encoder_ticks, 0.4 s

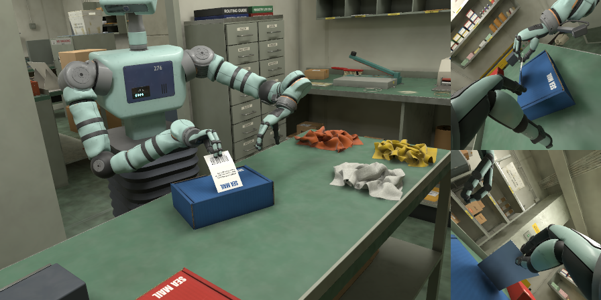R joints 26 4 -43 104 -39 -71 76, 525 -3 155, 81 -8 -57, 58 6 81, 0, tips 13 34 104, 17 44 104, 3 43 106. L joints 51 45 -27 80 122 -94 -18, 531 176 147, -4 -15 -99, -22 96 -14, 81, tips 13 10 103, 17 -85 105, 3 -89 105. Torso joints 301. Base. Camera 1398 -523 510, -80 50 -32, 55 83 -7
2339,2088,1563,3228,1608,1244,2914,0,13,34,104,17,44,104,3,43,106,2631,2555,1738,2963,3440,979,1842,81,13,10,103,17,-85,105,3,-89,105,301,0,0,2048

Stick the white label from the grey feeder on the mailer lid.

2306,2094,1535,3220,1563,1250,2956,0,12,40,102,17,40,103,3,39,104,2736,2453,1644,2877,3303,992,1883,81,13,10,104,17,-89,104,3,-90,105,301,0,0,2048
